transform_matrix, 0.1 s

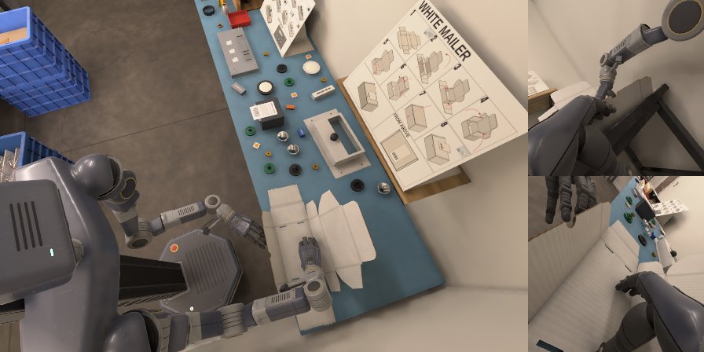R 560 -199 814, 19 -1 -98, 23 97 3, 96, tips 15 -13 123, 21 101 125, 4 106 125, -13 107 122, -28 104 102. L 404 -64 791, 41 -67 -62, -32 53 -79, 96, tips 15 12 123, 21 -104 125, 4 -107 125, -12 -106 122, -27 -99 105. Base. Camera 399 -208 1824, 13 36 -93, 92 -40 -2
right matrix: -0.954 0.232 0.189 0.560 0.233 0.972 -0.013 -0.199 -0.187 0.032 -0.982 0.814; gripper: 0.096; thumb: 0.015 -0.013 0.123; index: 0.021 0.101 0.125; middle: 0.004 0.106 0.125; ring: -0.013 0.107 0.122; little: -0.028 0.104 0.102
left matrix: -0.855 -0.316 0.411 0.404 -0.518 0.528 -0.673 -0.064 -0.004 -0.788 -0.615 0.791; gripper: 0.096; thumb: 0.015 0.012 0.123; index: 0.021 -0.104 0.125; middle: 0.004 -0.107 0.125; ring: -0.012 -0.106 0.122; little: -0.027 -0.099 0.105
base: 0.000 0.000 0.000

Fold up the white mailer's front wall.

right matrix: -0.957 0.232 0.176 0.558 0.233 0.972 -0.015 -0.199 -0.175 0.026 -0.984 0.801; gripper: 0.088; thumb: 0.019 -0.002 0.126; index: 0.023 0.091 0.127; middle: 0.004 0.106 0.126
left matrix: -0.856 -0.365 0.367 0.423 -0.517 0.621 -0.589 -0.063 -0.013 -0.694 -0.720 0.814; gripper: 0.095; index: 0.021 -0.105 0.125; middle: 0.004 -0.106 0.125; ring: -0.013 -0.108 0.121; little: -0.029 -0.107 0.101
